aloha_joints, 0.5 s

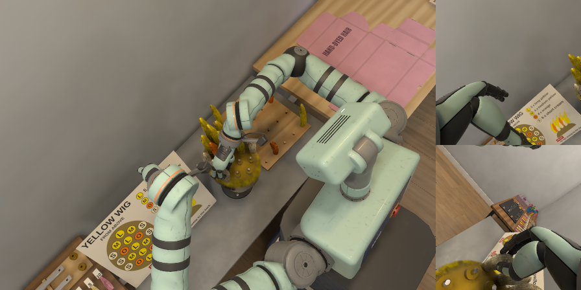R joints 101 31 -56 105 115 -80 31, 384 121 333, 0 3 -100, 4 100 3, 13, tips 13 28 104, 20 51 105, 5 55 106. L joints 131 92 -66 108 146 -124 92, 419 276 540, 0 0 -100, -100 0 0, 81, tips 13 10 103, 18 -89 104, 3 -90 105. Torso joints 190. Base. Camera 93 340 1302, 34 -26 -91, -78 -61 -12
[2.293, 1.607, -1.146, 1.891, 2.554, -2.169, 1.608, 1.00, 0.013, 0.010, 0.103, 0.018, -0.089, 0.104, 0.003, -0.090, 0.105, 1.763, 0.544, -0.979, 1.826, 2.009, -1.388, 0.549, 0.16, 0.013, 0.028, 0.104, 0.020, 0.051, 0.105, 0.005, 0.055, 0.106, 0.190, 0.000, 0.000, 0.000]

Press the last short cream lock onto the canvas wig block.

[2.291, 1.607, -1.146, 1.892, 2.552, -2.168, 1.608, 1.00, 0.013, 0.010, 0.103, 0.018, -0.089, 0.104, 0.003, -0.090, 0.105, 1.773, 0.550, -0.974, 1.823, 2.023, -1.393, 0.551, 0.26, 0.013, 0.023, 0.104, 0.020, 0.056, 0.105, 0.005, 0.058, 0.106, 0.191, 0.000, 0.000, 0.000]
